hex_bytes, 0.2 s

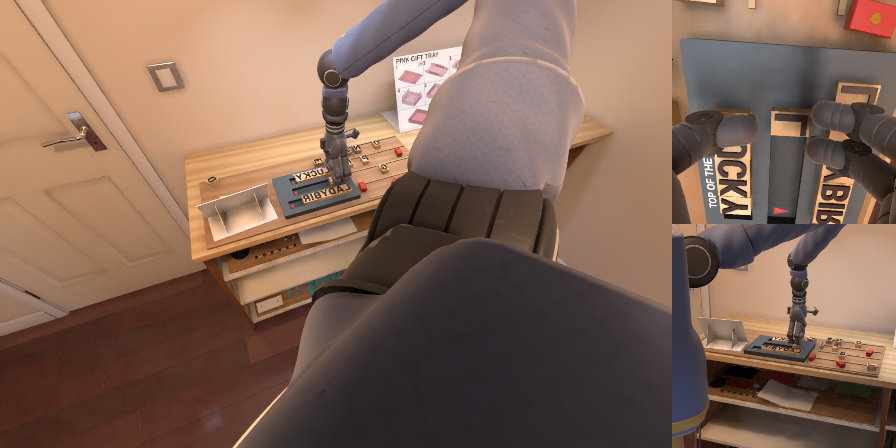R -4 650 755, -1 100 1, 37 1 -93, 37, tips 0 -31 158, 15 29 160, -15 29 160. Base. Head -59 51. Camera 709, 0 78 63, 100 0 0

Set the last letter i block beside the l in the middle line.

9606D87A77FE80E7F2C0A80080080080080080080080E801800800800800800
